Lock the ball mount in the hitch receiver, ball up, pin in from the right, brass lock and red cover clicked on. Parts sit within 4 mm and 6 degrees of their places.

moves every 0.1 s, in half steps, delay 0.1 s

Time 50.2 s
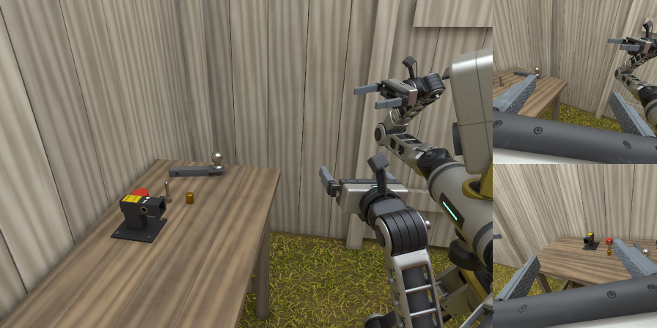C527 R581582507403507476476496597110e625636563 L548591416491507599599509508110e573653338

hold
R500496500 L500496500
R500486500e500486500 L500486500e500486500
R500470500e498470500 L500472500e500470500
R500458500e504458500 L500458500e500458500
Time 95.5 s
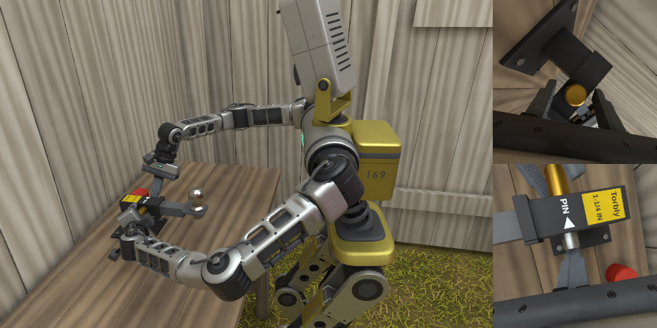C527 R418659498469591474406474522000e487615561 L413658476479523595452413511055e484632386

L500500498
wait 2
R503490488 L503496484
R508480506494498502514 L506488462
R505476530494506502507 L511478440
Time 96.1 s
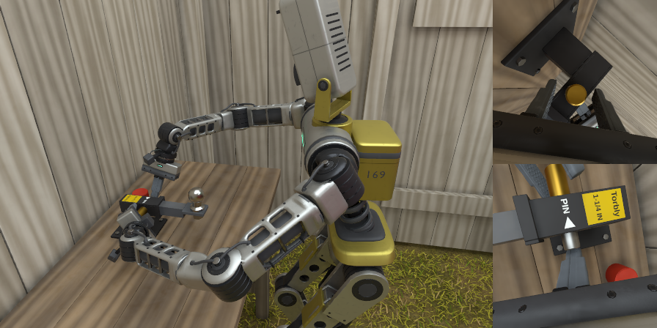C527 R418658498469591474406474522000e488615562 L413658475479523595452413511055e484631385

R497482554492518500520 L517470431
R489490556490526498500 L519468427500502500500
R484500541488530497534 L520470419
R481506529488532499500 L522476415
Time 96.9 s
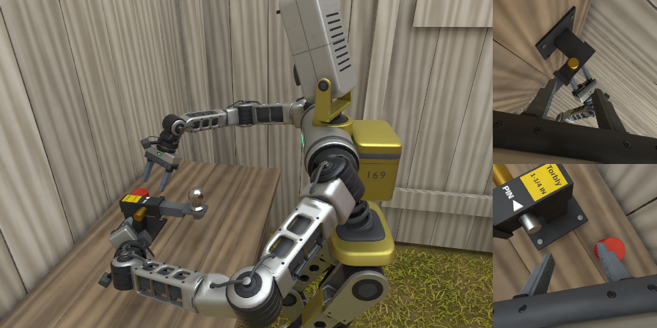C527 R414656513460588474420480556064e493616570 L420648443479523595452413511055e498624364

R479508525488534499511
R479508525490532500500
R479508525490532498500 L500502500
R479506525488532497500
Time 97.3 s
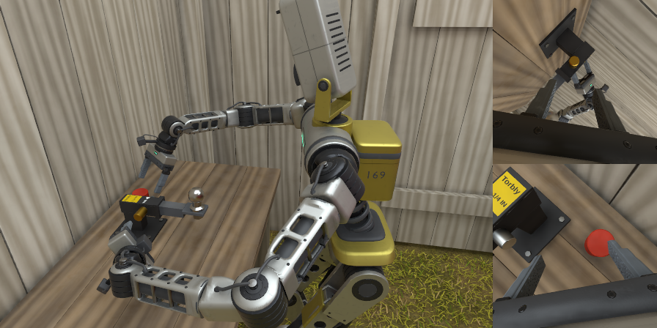C527 R409657518455586477436487576094e493617570 L421647440479523595452413511055e499623362

R481508525490532500500
R481508525490532500500
R481506523490530500500
R483506519492526500500
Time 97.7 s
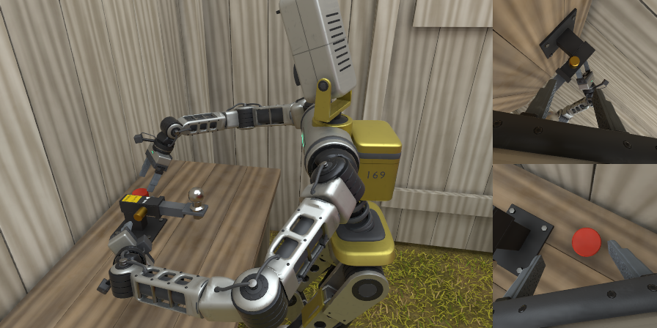C527 R405659524451585482457495590094e494619570 L421647439479523595452413511055e499623362

R489504516494518500500
R494502508496510500500
R498502504
hold
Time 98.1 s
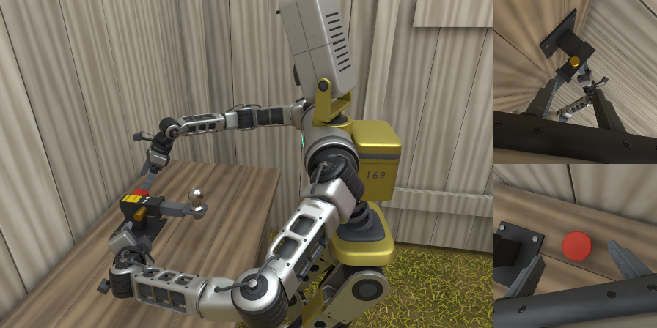C527 R402660527449584484470500595094e493619570 L421647439479523595452413511055e499623362

hold
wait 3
R498498500 L500498502
hold
L500500502
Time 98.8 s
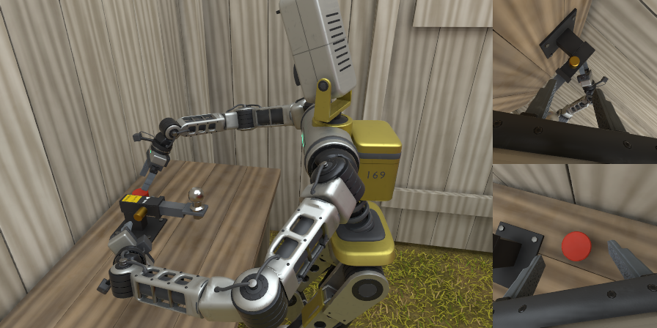C527 R402660527449584485470499595094e493619569 L421647440479523595452413511055e499623362

R500500500
hold
R498504500
R494522498500500498500
R488540495
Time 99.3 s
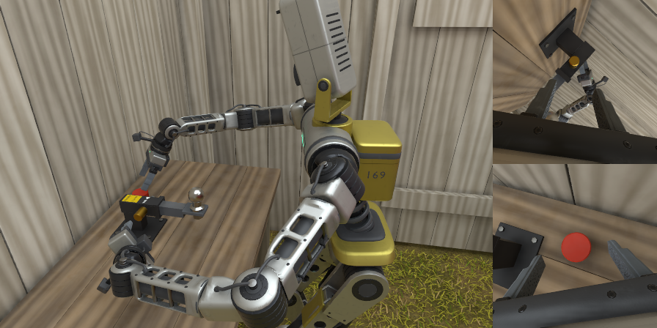C527 R401661527449585485470499595094e493619569 L421647440479523595452413511055e499623362

R482554495
R480558495
R484548495
R488534495
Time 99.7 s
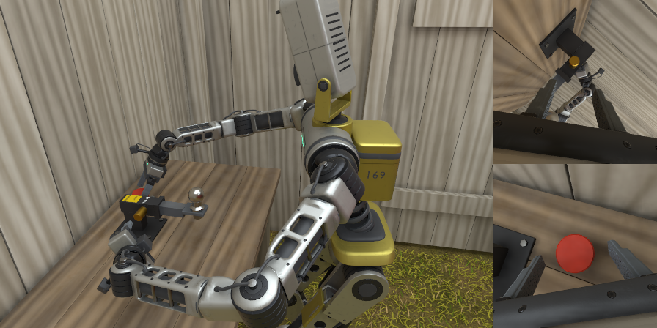C527 R397673526450585484470500595094e491624563 L421647440479523595452413511055e499623362

R492524498500502500500
R494518498
hold
hold
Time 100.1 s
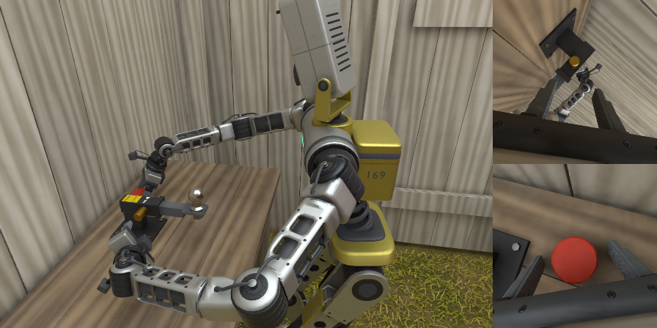C527 R396677525450585485471500596094e490625561 L421647440479523595452413511055e499623362

R500500500500500500460
R500500500500500500460
R500500500500500500460
R500500500500500500460
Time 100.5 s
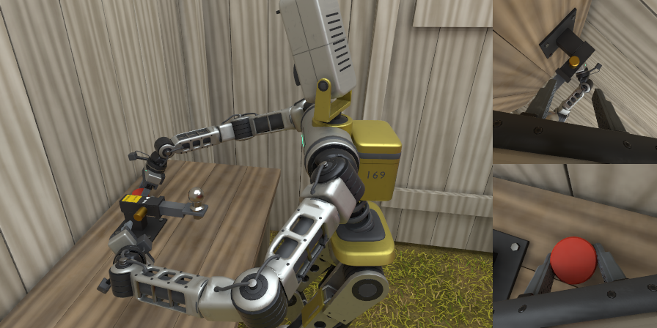C527 R396677525450585485471500596055e490625561 L421647440479523595452413511055e499623362

R500500500500500500490
R500500500500500500490
R500500500500500500490
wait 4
R500476500
R502450498
R517430489500498500500
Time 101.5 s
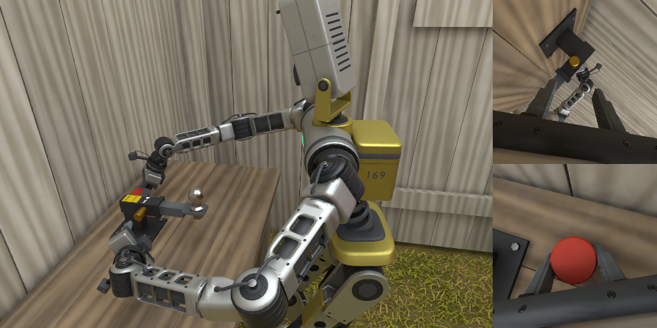C527 R396676525450585485471500596055e490625561 L421647440479523595452413511055e499623362

R535424474500494500500
R552426460500492500500
R564434451500492500500
R569440447500492500500
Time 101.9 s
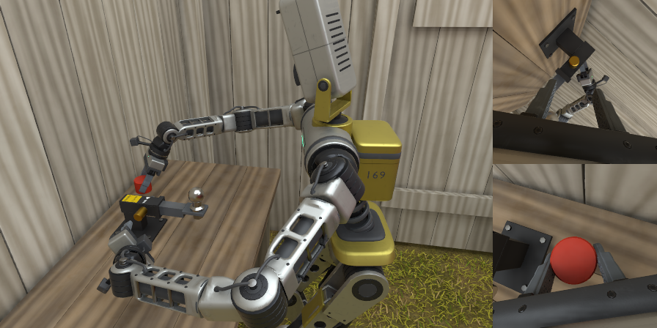C527 R403660520450585483468499595055e492619567 L421647440479523595452413511055e499623362

R571444445500492500500
R571444443500492500500
R569444441500490498500
R569444441500490498500
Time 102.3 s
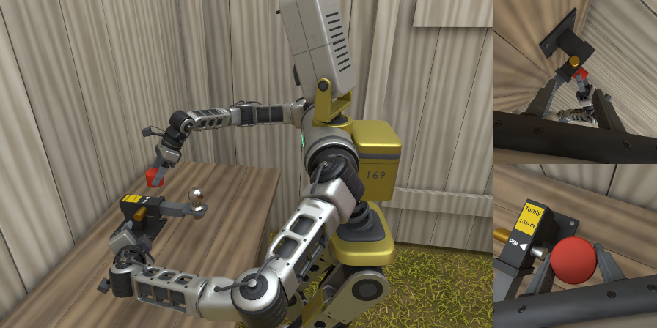C527 R420646507450584480462499592055e493615571 L421647440480523595452413511055e499623362

R569444439500490500500
R569446439500492500500
R569450437500492500500
R571458433500490500500
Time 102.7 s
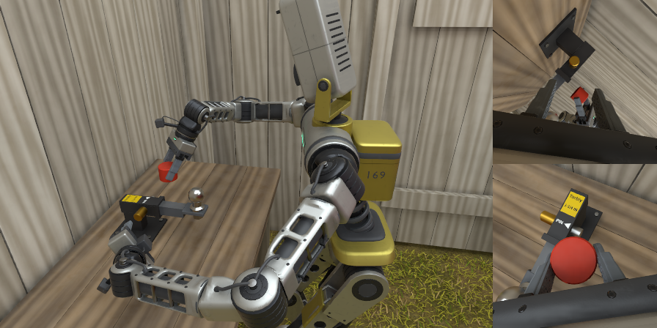C527 R435634494451584477456499590055e490610567 L421647440480523595452413511055e499623362

R573466433500488498500
R571474433500490498500
R565484439500490500500
R546504458
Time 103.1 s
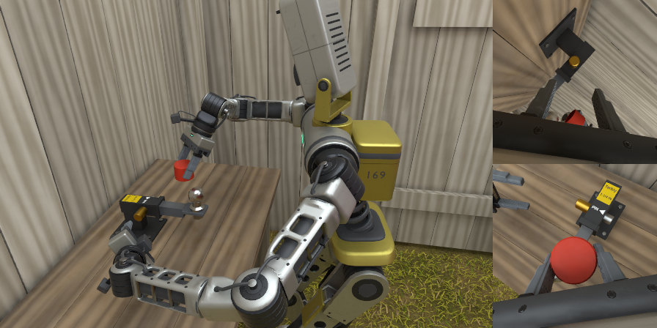C527 R448627481453585474450499586055e486607561 L421647440480523595452413511055e499623362

R527520477500496500500
R510518490
hold
hold
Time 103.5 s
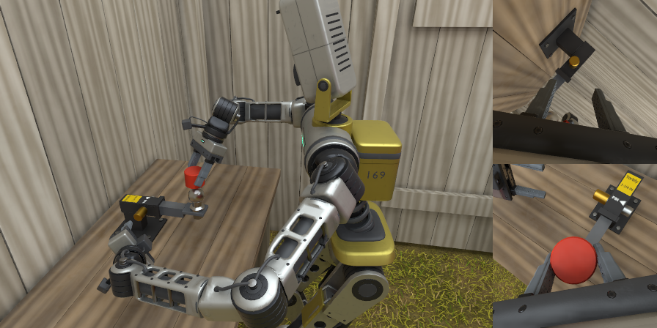C527 R455629475454584473447498584055e484608557 L421647440479523595452413511055e499623362

R500500500
R500502500
R500514500
R500528500500500498500
R500536502
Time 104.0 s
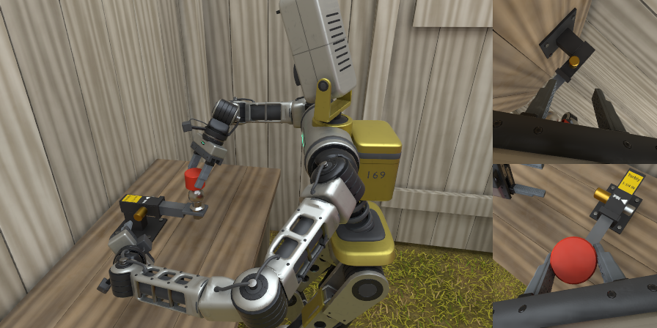C527 R455631474454584472446498584055e485609557 L421647440479523595452413511055e499623362

R500538502
R500534500
R500532498
R498526500
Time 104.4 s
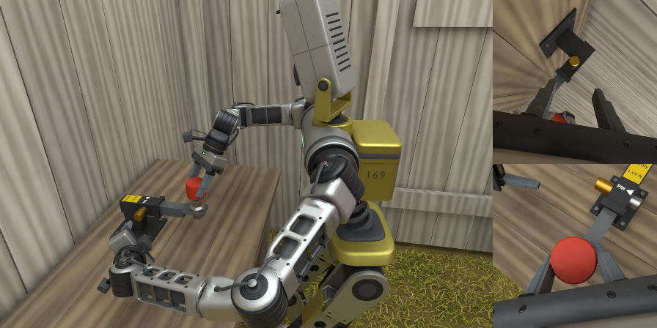C527 R455639475455585473446499584055e486613558 L421647440479523595452413511055e499623362

R500522500
R500518500
R500516500
R500518500
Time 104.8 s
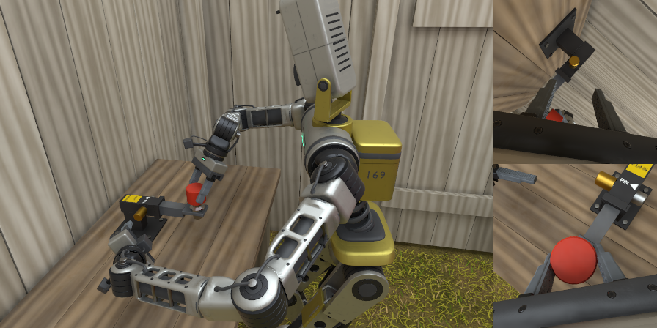C527 R455643475454584472446499584055e487616559 L421647440479523595452413511055e499623362

R500522500
R500522500
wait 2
R500516500
R500510500
R500504500
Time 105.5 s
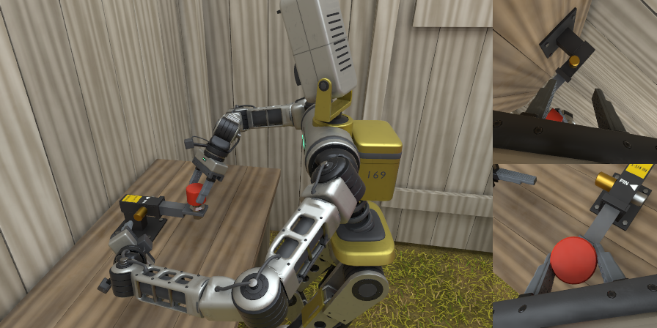C527 R455643475453584472446498584055e487616559 L421647440479523595452413511055e499623362

R500498500
R500496500
hold
hold
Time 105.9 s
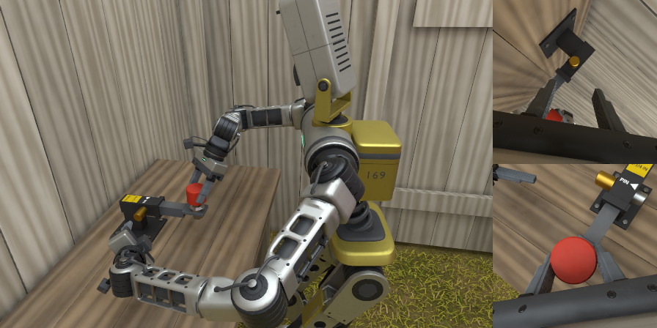C527 R455643475455585472446499584055e487616559 L421647440479523595452413511055e499623362

R500500500500500500500
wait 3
R500500500500500500529
hold
hold
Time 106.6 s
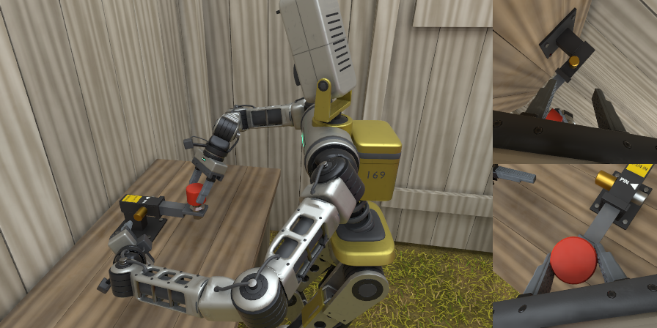C527 R455643475454585472446499584071e487616559 L421647440479523595452413511055e499623362

hold
R504494502
R512476507
R521456513
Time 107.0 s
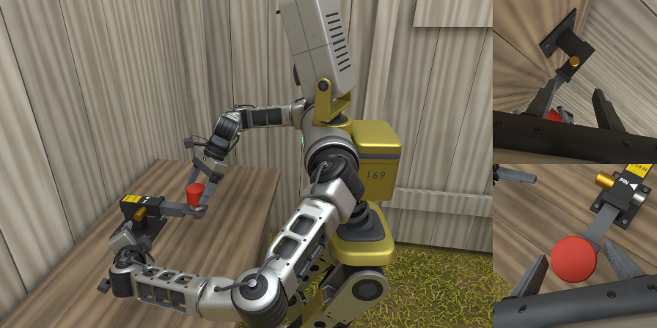C527 R455642475454585472446499584084e487616559 L421647440479523595452413511055e499623362

R531438519
R539426524500502500511
R539418524
R537418520500500498515
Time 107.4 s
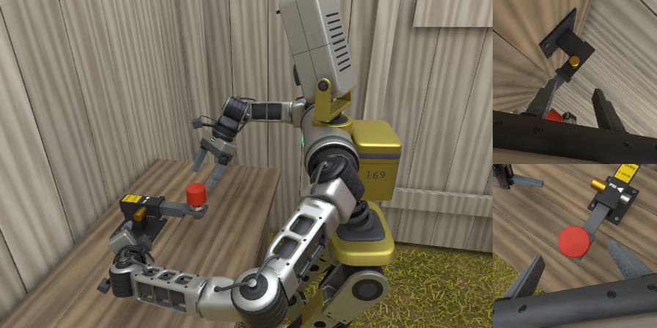C527 R463628479454584473447499585095e486609561 L421647440480523595452413511055e499623362

R535420518e502436508 Le500502500
R529428515e507426512
R521442513e509440512
R516462507e508460508
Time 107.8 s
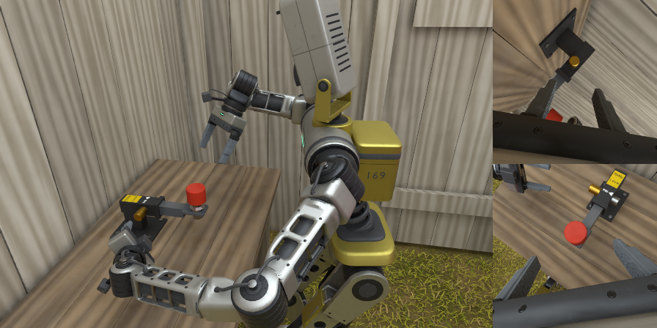C527 R470610483455585472447499585110e487593564 L421647440480523595452413511055e499624362

R506484504
hold
hold
hold
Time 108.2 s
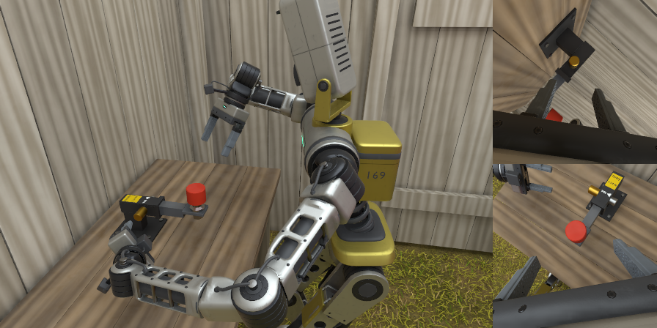C527 R471608484455585472447499585110e488591564 L421647440479523595452413511055e499624362

hold
hold
hold
hold
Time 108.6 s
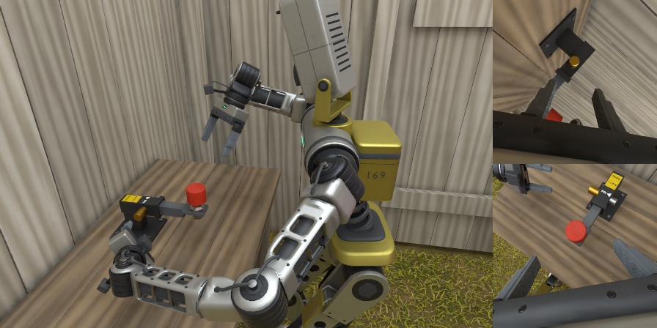C527 R471608484455585473447499585110e488591564 L421647440479523595452413511055e499624362

hold
hold
hold
hold
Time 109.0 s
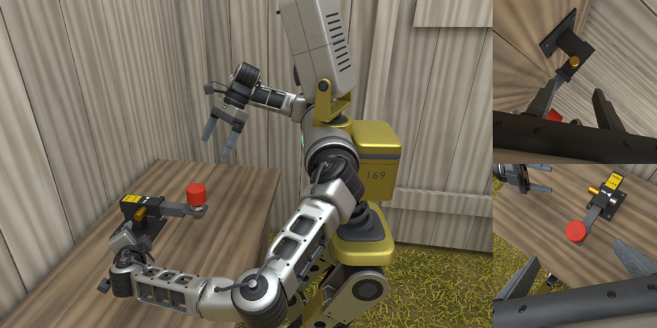C527 R471608484455585473447499585110e488591564 L421647440479523595452413511055e499624362

done
